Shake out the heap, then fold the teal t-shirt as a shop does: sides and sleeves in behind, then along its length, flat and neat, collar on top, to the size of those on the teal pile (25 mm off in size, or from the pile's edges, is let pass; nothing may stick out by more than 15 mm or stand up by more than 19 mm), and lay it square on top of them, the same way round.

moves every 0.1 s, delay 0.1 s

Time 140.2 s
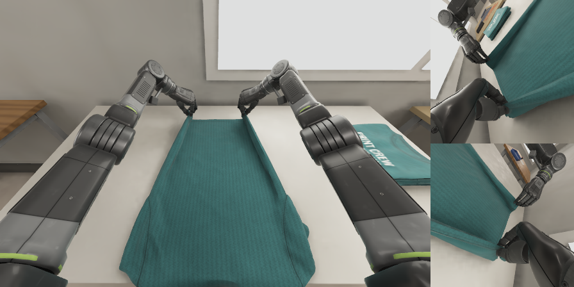C548 R535605396500597524400500499000t515543625i521556627m502549626r487547622l472549609e567562312 L472605396500597524400500503000t515460626i520445627m504447627r487453621l472451609e438562313 E500542

R479506495499498500500 L520507495
R480509495499498499500 L520508495499502500500
R483511495500498499500 L517511494
R484512494500498500500 L515512494499502500500
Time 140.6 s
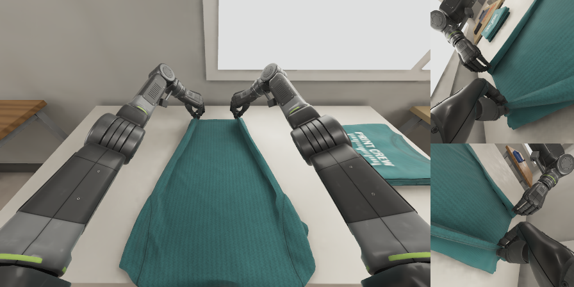C548 R527608395500597522400501497000t515543625i521556627m502549626r487547622l472549609e561562312 L480608395500597522400499505000t516460626i520445627m504447627r487453621l472451609e444561313 E500542

R487514494499498500500 L512514494
R490515494499498500500 L511514494
R492515494499498499500 L507516493500501501500e510501499
R495517493499498499500 L504517492500502501500e513496500
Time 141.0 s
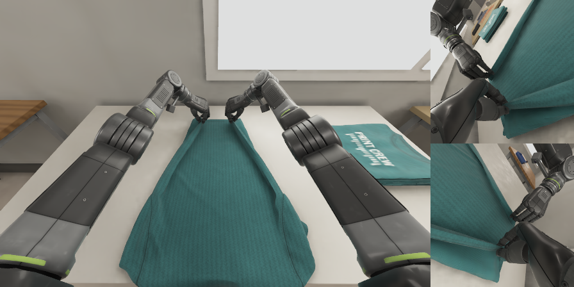C548 R522614394500598522400501494000t515543625i521556627m502549626r487547622l472549609e556563313 L484613394500598522400499507000t516460626i520445627m504447627r487453621l472451609e449561313 E500542

R497510494500498500500e493499500 L503511493e511495500
Re500505500 Le504500500
L500499496500500500500
L500498496
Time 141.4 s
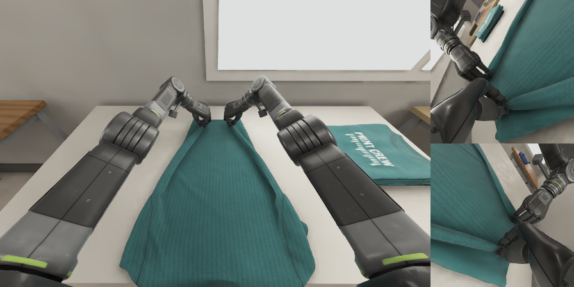C548 R521619393500598521400502492000t515543625i521556627m502549626r487547622l472549609e553563313 L486619393500598521400498509000t516460626i520445627m504447627r487453621l472451609e453560313 E500542

Re500501500
hold
hold
hold
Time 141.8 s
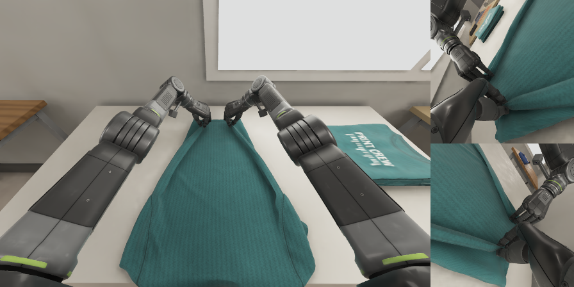C548 R521619393500598521400502492000t515543625i521556627m502549626r487547622l472549609e553563313 L486619393500598521400498509000t516460626i520445627m504447627r487453621l472451609e453560313 E500542

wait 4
Rt504534483i498478491m503491495l500500501e494493501 Lt504463482i499523490m500511494r500499500
Rt502520491i499488495m502498497r500507501l498506501 Lt502477490i500513495m500503496r500493501l499494501
Rt500496498i499505499m502511499r499517502l499515501 Lt500501497i501495499m500491498r500483502l499485501
Rt498483500i499512499m501517500r499520501l500521500 Lt499515499i500487499m501487499r500482500l500482500
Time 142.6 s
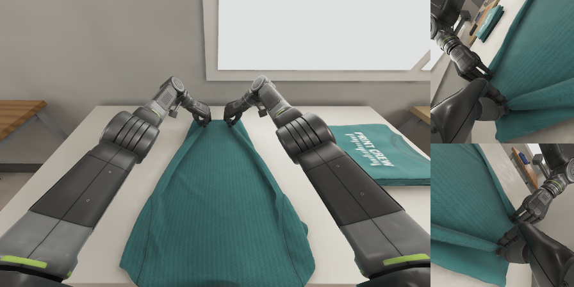C548 R521619393500598521400502492000t516544625i523557627m503550625r487551622l471552610e552561313 L486619393500598521400498509000t516460626i521444627m504446626r487449622l471448610e453560313 E500542

Rt499479500i499513499m501514500r501512499l501515500 Lt499517499i499488498m500486500r501488500
Ri499509499m501513500r501507498l501507499 Lt499515500i500489499r500492499
Rt500493500i499503499m500505500l501502499 Lt500505500i500496500m500496500l501495500
Rt500499500i500499500 Li500499500l501497500
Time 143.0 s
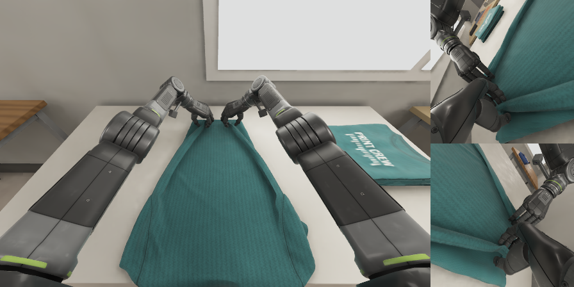C548 R521619393500598521400502492029t515525624i521569625m504568625r488567622l472570609e552561313 L486619393500598521400498509029t515475624i521431625m504431625r487432622l472432609e453560313 E500542

Rt500501500 Lm500501500
Lt500499500i500501500
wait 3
R500491496500501500500e514515498 L500491498500499500500e490511500
R500484495500502500500 L500483498500498499500
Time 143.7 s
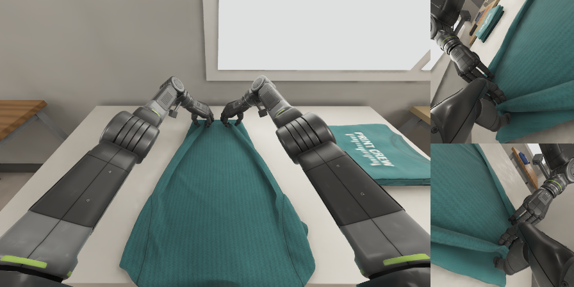C548 R521619393500598521400502492029t515525624i521568626m504569625r487568621l472570609e552561313 L486619393500598521400498509028t515475624i521432625m504432625r487431622l473429609e453560313 E500542

R501475493500504501500 L499475495500496499500
R501469491500505501500 L498469492500495499500
R503465490499506501500 L495466489499494499500
R507466489499506501500 L492465489499494498500
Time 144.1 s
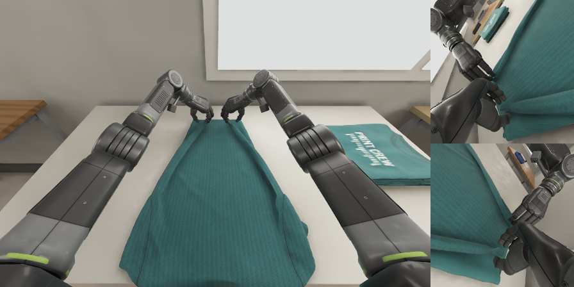C548 R522610391500598521400501496029t515525624i521568626m504569625r487568621l472570609e562569311 L485611392500598521400499504028t515475624i521432625m504432625r487431622l473429609e443568312 E500542

R512468488498506502500 L488468488498494498500
R515471488498506502500 L485471487498494498500
R517472486498506501500 L483472486498495499500
R519474484498505501500 L481473485498495499500
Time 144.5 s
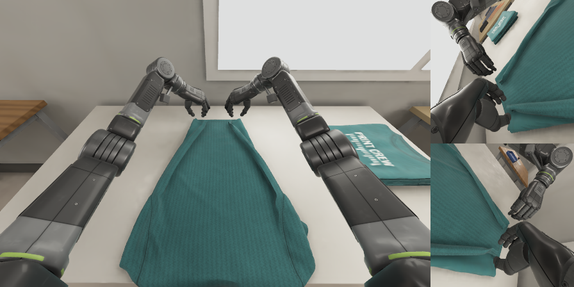C548 R525599388500598519400500504029t515525624i521568626m504569625r487568621l472570609e571571310 L482599388500598519400501496028t515475624i521432625m504432625r487431622l473429609e434572310 E500542

R520476483498504501500 L479476483497496499500
R522478483497503501500 L478478482497497499500
R522479482497502500500e521496495 L477479482497498500500
R523481481497502500500e521496494 L477481482498498500500
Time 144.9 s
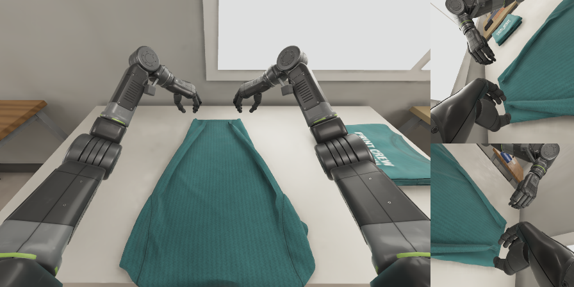C548 R534589381500599516401498511029t515525624i521568626m504569625r487568621l472570609e579572307 L473589381500599516401502489028t515475624i521432625m504432625r487431622l473429609e426573308 E500542

R524482481498502500500 L476482481498498500500
R525484481498502500500 L475484480498498500500
R526486480497502500500 L474486480497498500500
R526488480 L474488480497498499500
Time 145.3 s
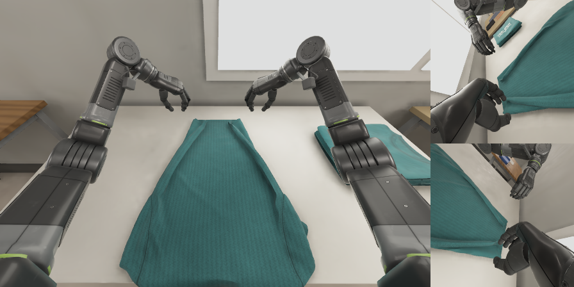C548 R543582374501599513401499514029t515525624i521568626m504569625r487568621l472570609e588572304 L463582374500599513401502486028t515475624i521432625m504432625r487431622l473429609e418574306 E500542

R527490480498502501500 L473489480
R526492480498502501500 L474492480498499500500
R522494482498502500500 L478494483498499500500e481500490
R516495487 L484496487498499500500e482497491
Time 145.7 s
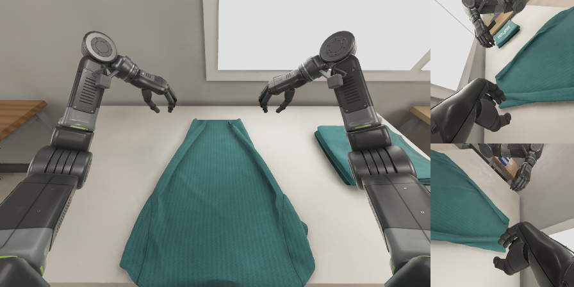C548 R554578366500599510401498517029t515525624i521568626m504569625r487568621l472570609e596573300 L453578366500599511401502484028t515475624i521432625m504432625r487431622l473429609e409575302 E500542

R509498493 L490498493499499500500
R503499497499500500500
L500499499
hold
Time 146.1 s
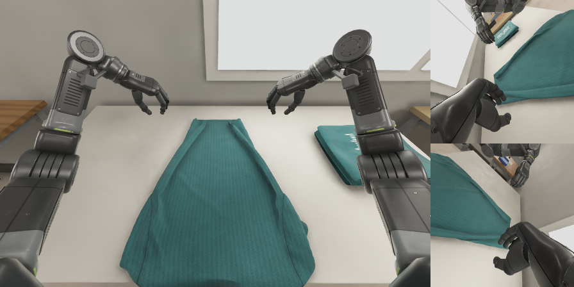C548 R558577363500600509402499518029t515525624i521568626m504569625r487568621l472570609e600573298 L448577363500600509402502483028t515475624i521432625m504432625r487431622l473429609e404574299 E500542

hold
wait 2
R500499500
hold
hold
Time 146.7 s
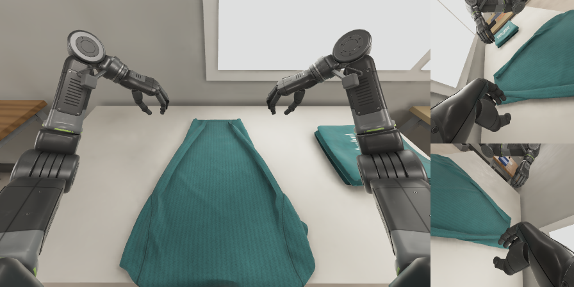C548 R558577363500600509402499518029t515525624i521568626m504569625r487568621l472570609e599573298 L448577363500600509402502483028t515475624i521432625m504432625r487431622l473429609e404574299 E500542

hold
B499500500
B493500500
B482499500
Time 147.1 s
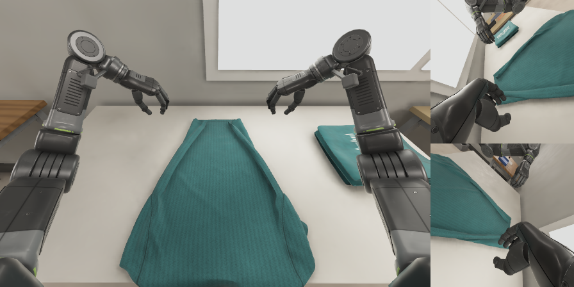C548 R558577363500600509402499518029t515525624i521568626m504569625r487568621l472570609e599573298 L448577363500600509402502483028t515475624i521432625m504432625r487431622l473429609e404574299 E500542

B469499500
R500496494 B457498499
B448498499
B441498500
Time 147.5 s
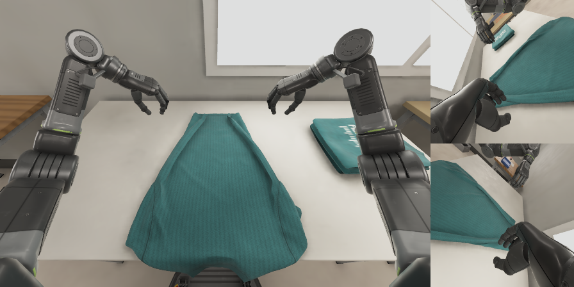C548 R558577362500600509402499518029t515525624i521568626m504569625r487568621l472570609e600573299 L448577362500600509402502483028t515475624i521432625m504432625r487431622l473429609e404574301 E500542

B438497500
B438497499
B439498499
B444498499
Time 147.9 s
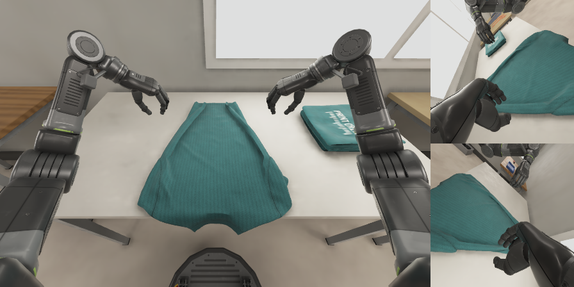C548 R558577363500600509402499518029t515525624i521568626m504569625r487568621l472570609e599573301 L448577363500600509402502483028t515475624i521432625m504432625r487431622l473429609e404574303 E500542

B453498500
B463498500
B475499500
B487500499
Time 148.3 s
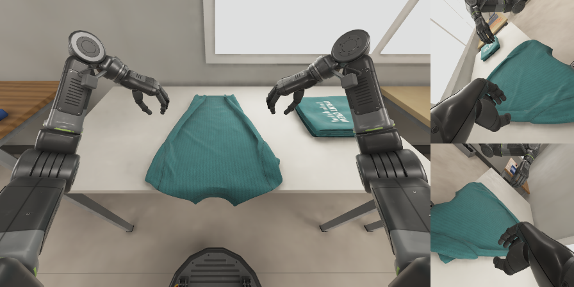C548 R558577364500600509402499518029t515525624i521568626m504569625r487568621l472570609e599573301 L448577364500600509402502483028t515475624i521432625m504432625r487431622l473429609e405574302 E500542

hold
hold
hold
hold
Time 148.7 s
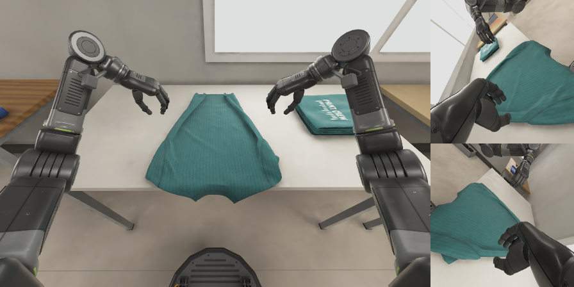C548 R558577363500600509402499518029t515525624i521568626m504569625r487568621l472570609e599573298 L448577364500600509402502483028t515475624i521432625m504432625r487431622l473429609e405574300 E500542

hold
hold
hold
hold
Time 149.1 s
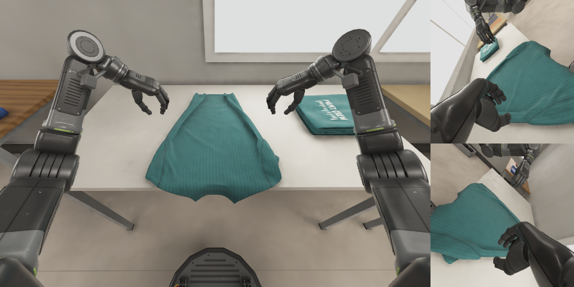C548 R558577363500600509402499518029t515525624i521568626m504569625r487568621l472570609e599573298 L448577363500600509402502483028t515475624i521432625m504432625r487431622l473429609e404574300 E500542

hold
hold
R501503492500499500500 L498503492500501500500
R503508486499498501500e511506490 L495508485499502499500
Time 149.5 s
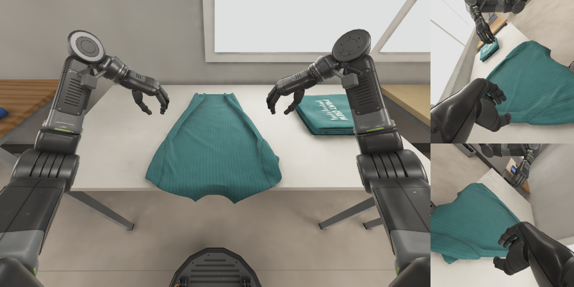C548 R558577363500600509402499517029t515525624i521568626m504569625r487568621l472570609e599573298 L448577363500600509402502483028t515475624i521432625m504432625r487431622l473429609e404574299 E500542

R505515477498496502500e519509483 L491515477498503498500e480511482
R505518471498495502500e521513479 L489518471498504498500e474512477
R506521468498495502500 L487521467498505498500e475515474
R506521468498495503500 L487521466498505497500
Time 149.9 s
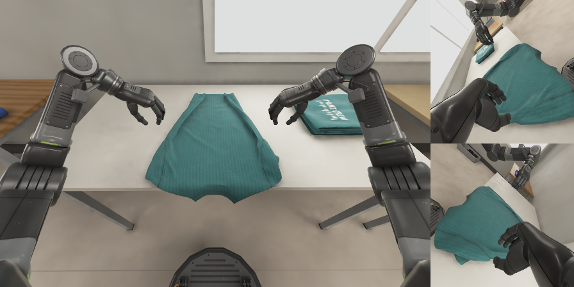C548 R560584354498600507401497512029t515525624i521568626m504569625r487568621l472570609e606577292 L445584354502600507401503487028t515475624i521432625m504432625r487431622l473429609e397578293 E500542

R506521468497495503500 L487522467497505497500
R506522468497494503500 L487522468497505498500
R506522468497494502500 L488522468497506498500
R506521469498495502500 L488520468498505498500
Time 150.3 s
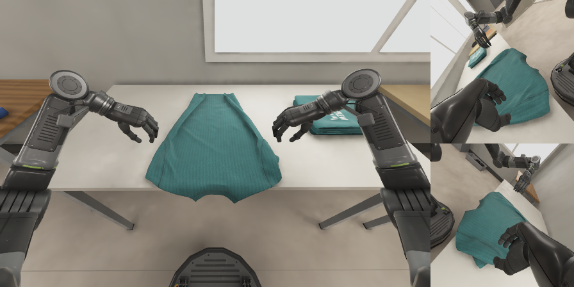C548 R562593341494600503400494505029t515525624i521568626m504569625r487568621l472570609e612584282 L440593341506600503400506494028t515475624i521432625m504432625r487431622l473429609e390585282 E500542

R505517474498496502500 L490517473498504498500
R503512481498497502500 L493512480498503498500
R502506490 L496507489
hold
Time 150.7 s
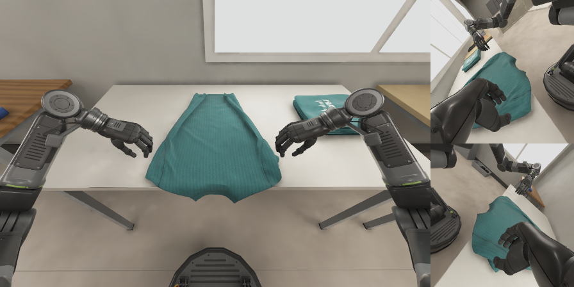C548 R564599332491600500400491500029t515525624i521568626m504569625r487568621l472570609e617588273 L437599332509600501400509499028t515475624i521432625m504432625r487431622l473429609e384589272 E500542

hold
R500499499
hold
R500502498t500502500i500498500r500498500l500498500 L500502499t500498500i500501500r500502500l500502500
R499508498t500507499i500496499m500499500 L500507498t501492498i500504499m500502499
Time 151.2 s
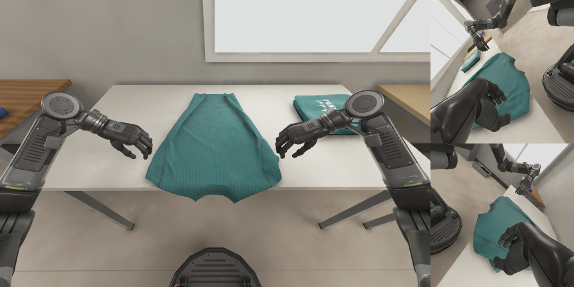C548 R564600332491600500400491500029t515525624i521568626m504569625r487568621l472570609e617588272 L436600331509600500400509499028t515475624i521432625m504432625r487431622l473429609e384589271 E500542

R498516496t500502500i500498500 L500516496t500498500i500501500m500501500
R497523495t500506499i500496499m500498500 L500523495t501493498i500504499m500502499
R497528494t500498500i500501500 L500528494t500502500i500499500m500499500
R497530494 L500530493t500495499i500503500m500501500
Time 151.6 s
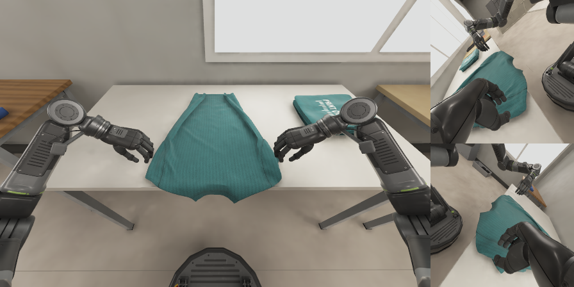C548 R563604331491600500400491500023t515529624i521565625m504568625r487567621l472569609e617591270 L436604330509600500400509499022t515470624i521434625m504433625r487433622l473431609e383591269 E500542

R497527494 L500527494t499503501i500499501m500499501
R498520495 L501521495t500497500i500502500m500501500
R498515496 L501514497t500505501i500498500
R498510498 L502510498t500504501m500501500
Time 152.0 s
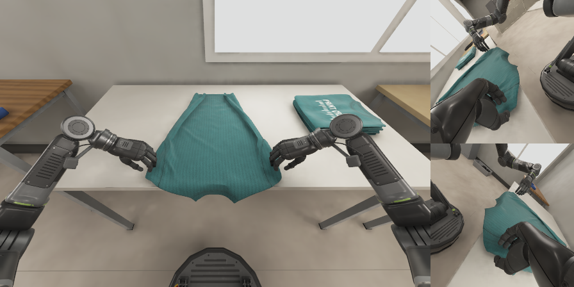C548 R562616329491600500400491500024t515527624i521566625m504567625r487567621l472569609e617595265 L436616328509600500400509500020t515469623i521435625m504433625r487433622l473431609e383595264 E500542

R498508499 L502508499
R499506499 L501507499
R500505499 L500504499
R500502499
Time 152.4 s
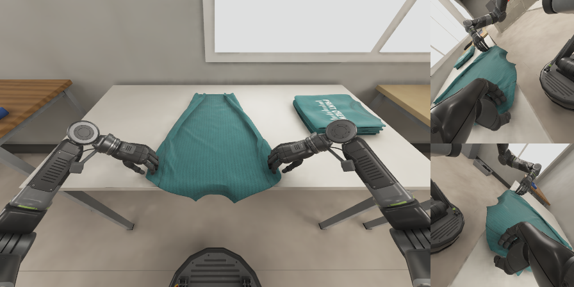C548 R561620329491600500400491500024t515527624i521566625m504567625r487567621l472569609e617596264 L437620328509600500400509500024t515473624i521434625m504434625r487433622l473431609e384596263 E500542

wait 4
Rm501500500
R501500500
Lm500499501
hold
hold
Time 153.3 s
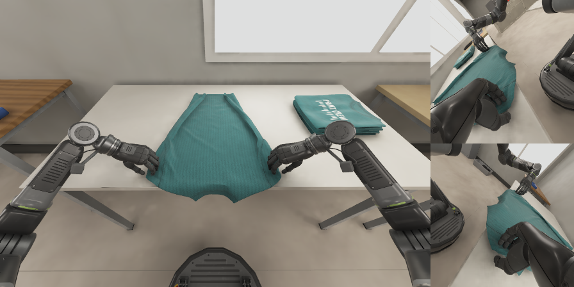C548 R562621329491600500400491500024t515527624i521566625m505567625r487567621l472569609e617596264 L437621328509600500400509500024t515473624i521434625m504433626r487433622l473431609e384596262 E500542

R500500499m500500501
Rt500503500i500496500m499496500r500496500l500496500 Lt500496500i500503500m500505500r500505500l500505500
R499500499t500504500l500495500 L501500500t500495500i500504500m500506500
Ri500496500m500495500r500495500l500495500 L502500500t500495500i500504500m500506500r500505500l500505500
R498500499t500503500i500496500m500496500r500495500l501495500 Lt500496500i500504500m500506500r500505500l500506500
Rt500503500i500496500m500496500r500495500l501495500 L502500499t500496500i500504500m500506500r500505500l500506500
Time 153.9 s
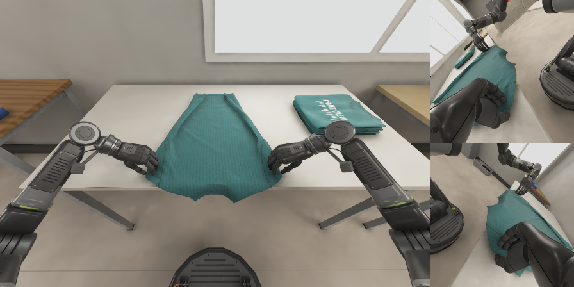C548 R561621329491600500400491500016t515531624i521562625m504562625r487562621l472563609e617596264 L437621328509600500400509500015t515468624i521438625m504439626r487438622l472436610e384597263 E500542

Rt500503500i500496500m500496500r500495500l500495500 Lt500496500i500504500m500506500r500505500l500506500
R499500500t500503500i500495500m500496500r500495500l500496500 L502500499t500496500i500504500m500506500r500505500l500506500
R498499500t500503500i500495500m500496500r500495500l500496500 Lt500495500i500504500m500506500r500505500l500506500
Rt500504500i500495500m500496500r500495500l500495500 Lt500495500i500504500m500506499r500506500l500506500
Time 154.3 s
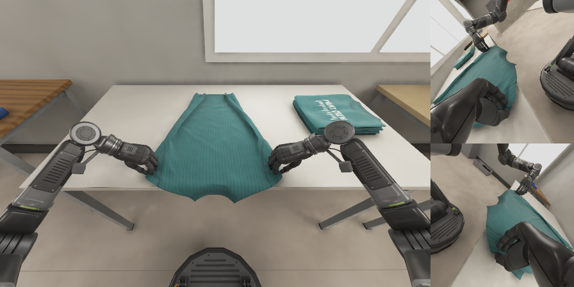C548 R561621329491600500400491500008t515534624i521557625m504557625r487556622l472558609e617597264 L438621328509600500400509500005t516464625i521442625m504446626r487444622l472444610e384597263 E500542

R499500499i500495500m500496500r500495500 Lt499495500i500504500m500506499r500506500l500506499
Rt500504501i500495500m500496501r500495500l500495500 Lt499494499i500505500m500506499r501506500
Rt500504500i500494499m500496500r500495500l500495500 Lt499493500i500505500
Rt500506499i500494498m500496500 Lt500493499i500506499
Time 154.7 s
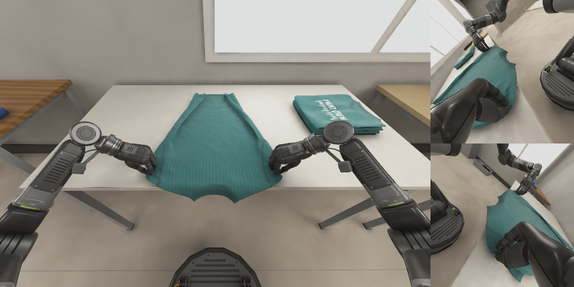C548 R560621329491600500400491500001t515537625i521552626m504553625r487550622l472552609e616597264 L438621328509600500400509500000t515460625i521446626m504451626r487451622l472451609e384597263 E500542

Rt500508499m500495500 Lt500493499i500507498
Rt500504499i500498499m500495500 Lt501485495i499510497m501505498
Rt501514496i499493498m501498499 Lt503473489i498515494m501508496
R501501500t503527489i498485494m501494496 Lt505463481i498520490m501510494
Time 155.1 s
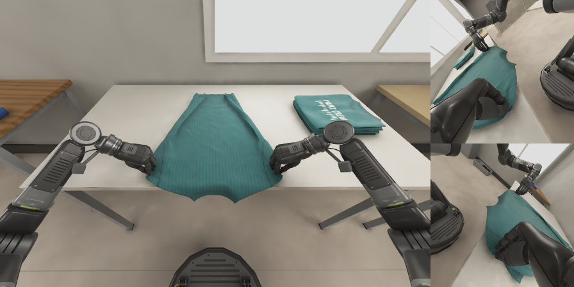C548 R560621329491600500400491500000t515537626i522552626m504550626r487548622l472549609e616597265 L438621328509600500400509500000t514456625i521450626m504453625r488453622l472451609e384597263 E500542

Rt505538481i497479490m501491494
Li500522490
Lm498509495
Ri496480490
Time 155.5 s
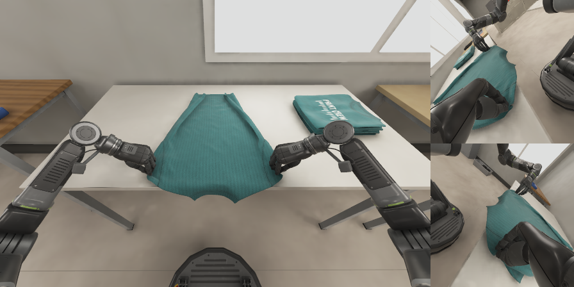C548 R560621329491600500400491500000t514540625i522550626m503550625r487548622l472549609e616597264 L438621328509600500400509500000t516454625i521447626m507454625r488453622l472451609e384597263 E500542

Rt506535482
hold
L501500500
hold
R500497500 L501497500
R499492500 L502492499
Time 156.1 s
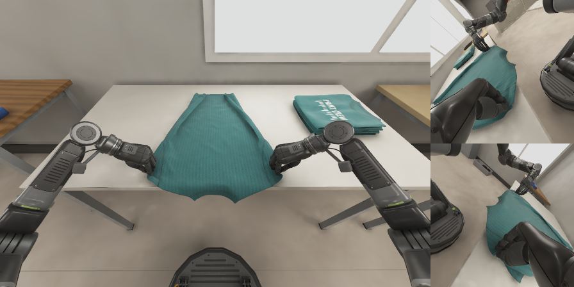C548 R560621329491600500400491500000t514541625i523550625m503550625r487548622l472549609e616597265 L438621328509600500400509500000t515453624i521448626m505454625r488453622l472451609e384597263 E500542

R498487500 L503487499
R497485499 L502485499
R498488499 L502488499
L501493499
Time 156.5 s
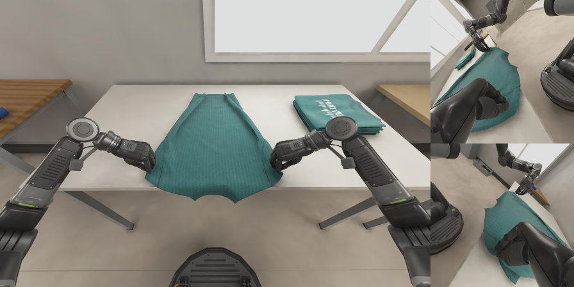C548 R559616329491600500400491500000t514541625i523550625m503550625r487547622l472549609e616596266 L439616328509600500400509500000t515453624i521448626m505454625r488453622l472451609e384596264 E500542

hold
R500499499
Lt500504500i500502499m499496500r500496500l501496500
hold
Lt500503500
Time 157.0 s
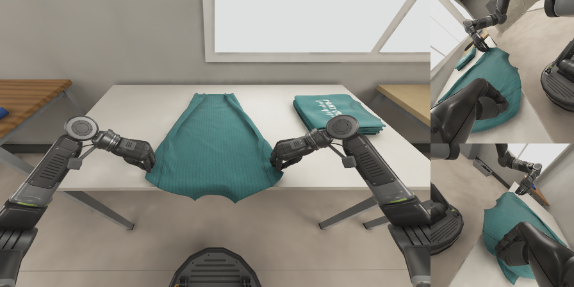C548 R559616329491600500400491500000t514541625i523550625m503550625r487547622l472549609e616595266 L439615328509600500400509500000t515454624i521447626m505454625r488452622l472451609e384595265 E500542

Lt501488495i499509497m499500500
Lt501486494i499510496m499501499
Lt500494497i499505498m499499500
Lt500501500i499503499m500498501
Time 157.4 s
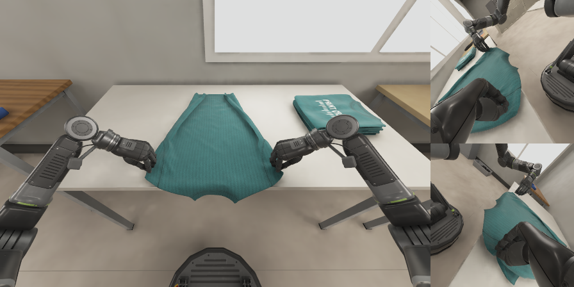C548 R559616329491600500400491500000t514541625i523550625m503550625r487547622l472549609e616595266 L439615328509600500400509500000t515454623i522448626m504452624r488449622l473447609e384595265 E500542

Lt500500499
Lm500499501
L499499500500500501500t500501499i500501499m500497501r499498500l499498501
L499499501500500502500t500511501i501491501m499488502r499492500l499491501
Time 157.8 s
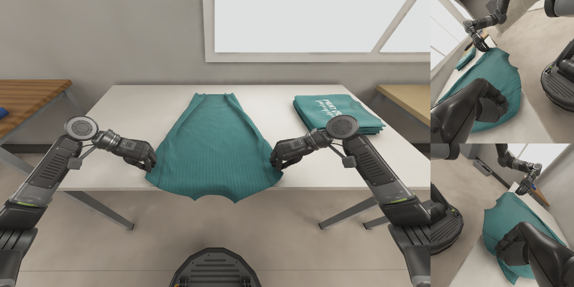C548 R559616329491600500400491500000t514541625i523550625m503550625r487547622l472549609e616595266 L439615328509600500400509500000t515456623i522447626m504451625r488449622l473447609e384595265 E500542

L499499501t500522501i501482501m499479501r499481500l498482501
Lt500524501i500481501m500477501r501483500l500483500
Lt500516500i499484499m501485499r501490499
Li499492499r500492500l501492499
